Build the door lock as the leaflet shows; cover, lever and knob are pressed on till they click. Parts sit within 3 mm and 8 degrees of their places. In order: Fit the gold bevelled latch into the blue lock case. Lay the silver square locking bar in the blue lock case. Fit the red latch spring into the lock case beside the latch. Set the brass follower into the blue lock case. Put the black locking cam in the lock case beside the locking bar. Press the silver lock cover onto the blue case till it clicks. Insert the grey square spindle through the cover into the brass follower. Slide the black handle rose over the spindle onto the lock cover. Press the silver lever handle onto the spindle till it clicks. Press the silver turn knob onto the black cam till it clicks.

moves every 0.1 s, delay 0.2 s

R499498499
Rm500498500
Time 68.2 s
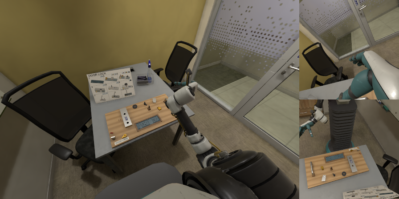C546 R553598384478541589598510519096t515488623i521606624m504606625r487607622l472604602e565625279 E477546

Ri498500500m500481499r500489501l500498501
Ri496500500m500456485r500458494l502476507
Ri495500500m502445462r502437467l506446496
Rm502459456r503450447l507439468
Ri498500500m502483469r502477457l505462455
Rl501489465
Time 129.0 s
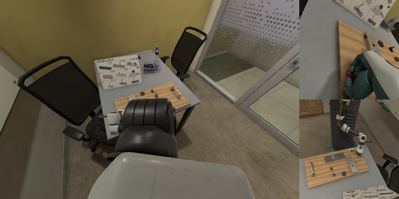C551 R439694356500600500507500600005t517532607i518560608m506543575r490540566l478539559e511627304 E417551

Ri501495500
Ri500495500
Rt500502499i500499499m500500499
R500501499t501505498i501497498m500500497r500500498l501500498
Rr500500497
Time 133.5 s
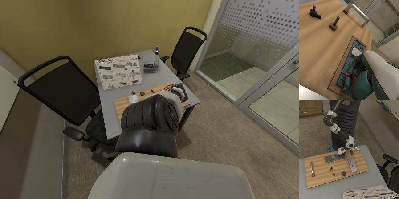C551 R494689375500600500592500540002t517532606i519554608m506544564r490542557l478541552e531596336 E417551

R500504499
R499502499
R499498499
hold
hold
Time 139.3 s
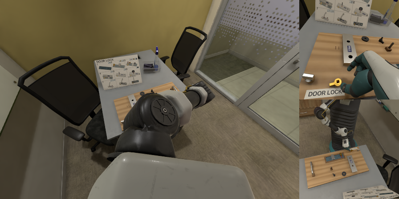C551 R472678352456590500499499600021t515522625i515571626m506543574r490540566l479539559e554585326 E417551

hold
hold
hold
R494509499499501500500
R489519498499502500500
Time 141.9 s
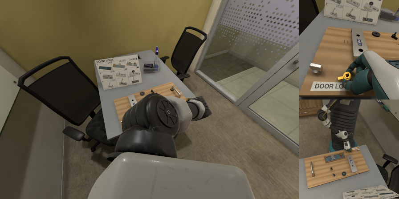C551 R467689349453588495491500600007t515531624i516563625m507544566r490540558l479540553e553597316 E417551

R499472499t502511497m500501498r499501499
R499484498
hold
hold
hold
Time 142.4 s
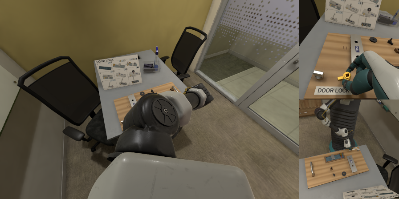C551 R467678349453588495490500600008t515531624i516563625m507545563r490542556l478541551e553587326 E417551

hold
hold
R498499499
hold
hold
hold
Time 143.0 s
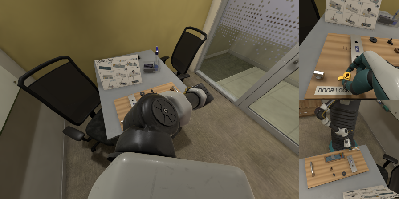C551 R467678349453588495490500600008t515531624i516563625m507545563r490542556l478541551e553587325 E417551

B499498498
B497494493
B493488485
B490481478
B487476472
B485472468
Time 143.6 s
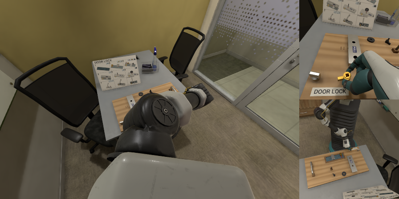C551 R467678350453588495491500600008t515531624i516563625m507545563r490542556l478541551e555587327 E417551

B483470465
R499498498 B483469464
B483471465
B485473468
B487477472
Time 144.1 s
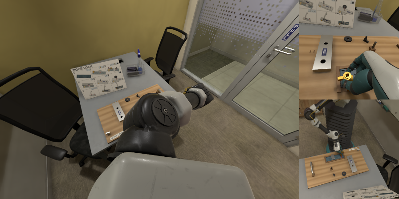C551 R467679349453588495490500600008t515531624i516563625m507545563r490542556l478541551e553587325 E417551

B490482478
B493487485
B497493493
hold
hold
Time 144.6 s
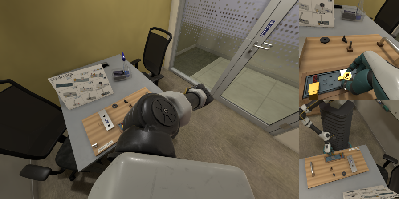C551 R466679349453588495490500600008t515531624i516563625m507545563r490542556l478541551e552587324 E417551

hold
hold
hold
R496486500
R489476497499501501500
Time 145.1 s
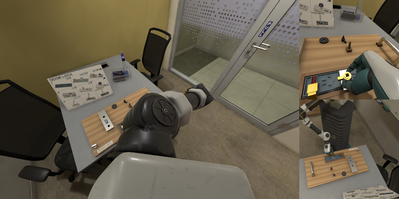C551 R467678349453588495491500600008t515531624i516563625m507545563r490542556l478541551e554587326 E417551

R477490492
R471513489498501501500
R475526489498501502500
R484526492
R493517496499500500500
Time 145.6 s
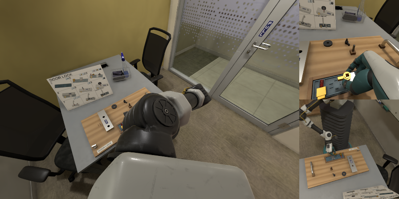C551 R460676347452588494492502600008t515531624i516563625m507545563r490542556l478541551e552592323 E417551

hold
hold
hold
hold
hold
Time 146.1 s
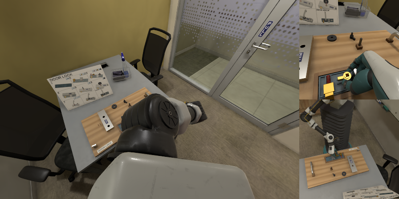C551 R455684345451587493492504600008t515531624i516563625m507545563r490542556l478541551e550603314 E417551

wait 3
R498499498t503511497i501490497r500501499l500501500
R497501497500498501500
R496502497501497501500
R496503497501497501500
R497503498
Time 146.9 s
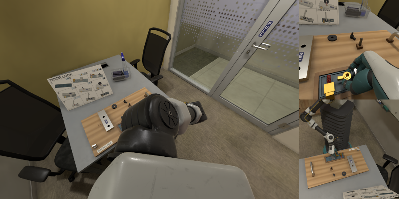C551 R455684345451587493492504600008t516531624i516563625m507545563r490542556l478541551e550603313 E417551

R498504498
R499505499
R499505499
R499504499t500511497
R499502499
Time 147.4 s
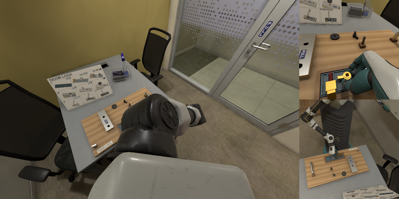C551 R454687344450586492488503599008t517531624i516563625m507545563r490543556l478542551e549605311 E417551

R499498499
R499498499
hold
hold
hold
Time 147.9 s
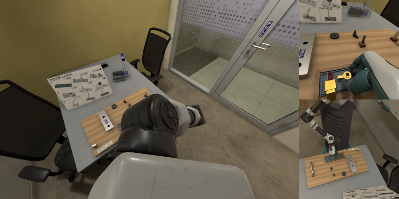C551 R454687344450586492488503599007t517532624i516564625m507545563r490543556l478542551e549606311 E417551

hold
R499500499
R499501499t500507498i501491497
Rt500502499i500497499
Rt500499500i500501500
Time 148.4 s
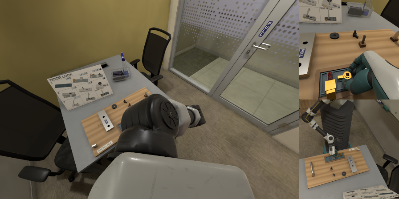C551 R454688344450586492488503599007t517532624i516564625m507545563r490543556l478542551e549606311 E417551

Rt500497500i500503500
Rt500496500i500505500
hold
Rt500497500m500500502r500499501l500499501
Rt500498500m500499506r500497503
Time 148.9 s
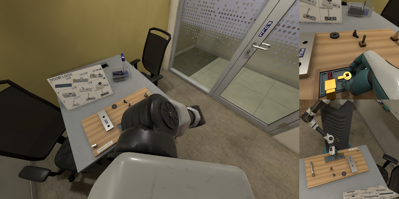C551 R454688344450586492488503599012t516529624i515567625m507545563r490543556l478542551e548606310 E417551

Rt499498500m500498507r500498506l501498505
Rm500499507l501499503
Rm499500506r500500503l501499503
Rm500500502r500500502l501499503
Rm500500502r500500502
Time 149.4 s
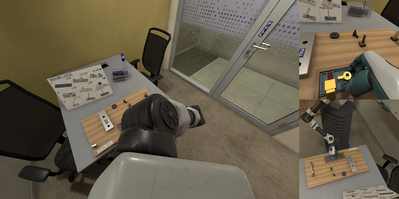C551 R454688344450586492488503599016t516525624i515569625m507543570r490540561l478540555e548606310 E417551

Rr500500502l500500502
Rr500500502l500500502
R499496499r500500502
R499491499
R499486499
R498481499
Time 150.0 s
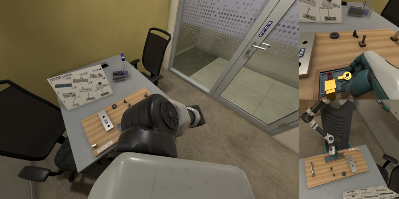C551 R454688344450586492488503599016t516525624i515570625m507543573r490540564l479539558e549606310 E417551

R493478504502500500500t500498500i500501500
R484477512505500500500m500501501
R474478521507502501500r500500501
R466476528507503502500
R466482535502506501500
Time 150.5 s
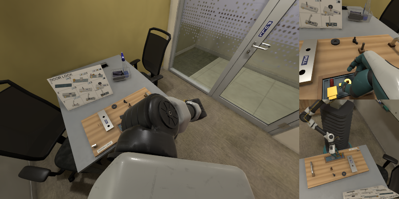C551 R452679346450586494488500599018t515524624i515570625m507543574r490540565l479539559e549601317 E417551

R468492541495509500500
R473497546493509499500
R479495549497506498500
R487493551502502497500
R494493552507498496500
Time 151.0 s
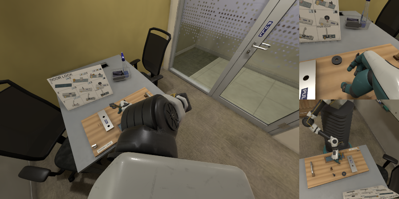C551 R436673366449586499499501600019t515523624i515571625m507544574r490540566l479539559e535602328 E417551

R504500549506497496500
R517512543502497497500
R524519536498498499500
R524518525496500500500
R518512515496501501500
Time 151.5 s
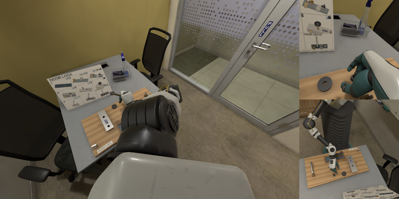C551 R436673391454589503497496600019t515523624i515571625m507544574r490540566l479539559e526598337 E417551

R508505505
R502500500
hold
hold
R494509498501501499500
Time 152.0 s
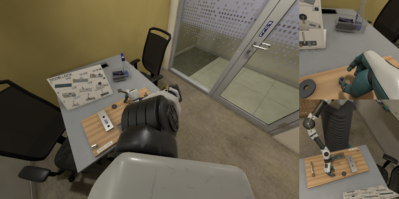C551 R443679399453588498497501600019t515523624i515571625m507544574r490540566l479539559e526598337 E417551

R490520497
R490523497
R494518498
R498510499
hold
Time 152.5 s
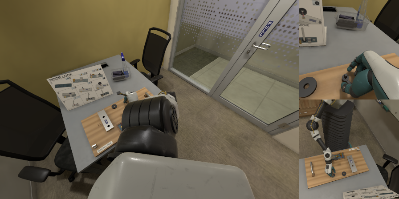C551 R440686398453589499498500600019t515523624i515571625m507544574r490540566l479539559e521606331 E417551

R500498499
Rt500504500i500496500
hold
Rt500504500i500495500
Rt500503500i500495500
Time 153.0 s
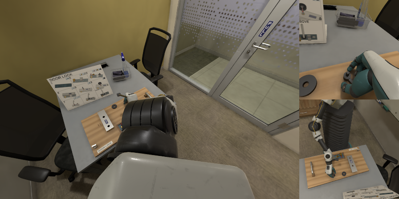C551 R440689398454589499498500600018t515524624i515570625m507544574r490540566l479539559e519609329 E417551

Rt500503500i500495500
Rt500503500i500495500
Rt499503500i500495500
Rt499501500i500497500
Rt500503499i501496498m500500499r500500499
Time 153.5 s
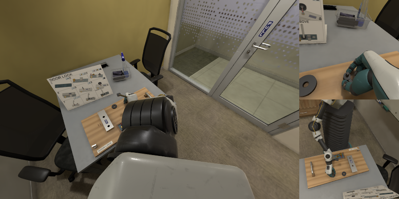C551 R440689398454589499498500600009t516529624i515563626m507544574r490540566l479539559e519609329 E417551

Rt501508498i501492497m500500497r500500497l500501498
Rt502511497i502490496l501500497
Rt501511497m500500497r500500497l501501497
Rm500500497r500500497l501501498
Rm500500497r500500497l500500498
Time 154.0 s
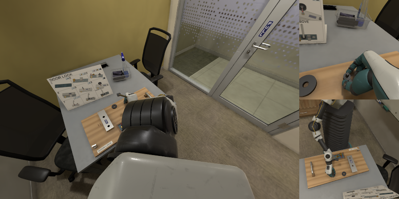C551 R440689398454589500498500600007t515530624i516560625m507544572r490540564l479539557e519609330 E417551

Ri501490497m500500497r500500497l500500498
hold
R499495499m500500497r500501497l500501498
R499490499
R500481499m500500497r500501498l500501498
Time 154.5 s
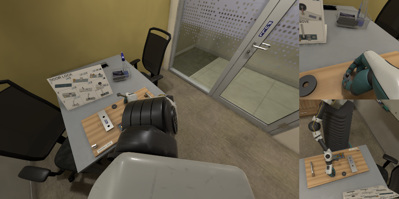C551 R440689398454589500498500600007t515530624i516560625m507544568r490540560l479540554e519609329 E417551

R500470499
R500463499m500500497r500501498
R500462499
R499470499
R498484498t501510497m500501500r499502499l500501499
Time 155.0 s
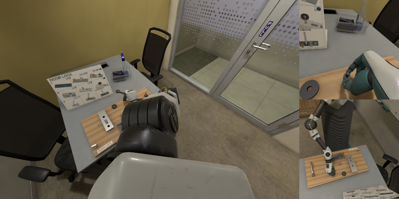C551 R440678398454589500498499600007t515530624i516560625m507544564r490541557l478541552e524599337 E417551

hold
hold
R500498499500500500500
hold
hold
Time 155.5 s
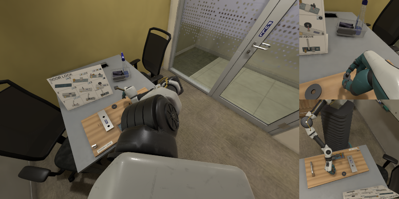C551 R440671398454589500498500600007t515531624i516560625m507545563r490543555l478542551e526589343 E417551

hold
B504505494
B511513484
B518521472
B525529462
B532536453
